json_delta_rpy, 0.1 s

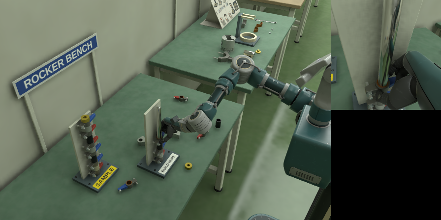R 602 150 893, 39 37 -84, 79 -60 10, 14, tips 16 27 124, 16 67 125, 7 45 63, -10 43 56, -22 41 51. Base. Camera 96 978 1825, 39 -67 -63, -87 -50 0

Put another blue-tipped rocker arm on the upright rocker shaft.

{"arm": {"grip": 0.19, "thumb": {"thumb_x": -0.2, "thumb_y": -3.4, "thumb_z": 0.3}, "index": {"index_x": -0.2, "index_y": 3.2, "index_z": 0.3}}}
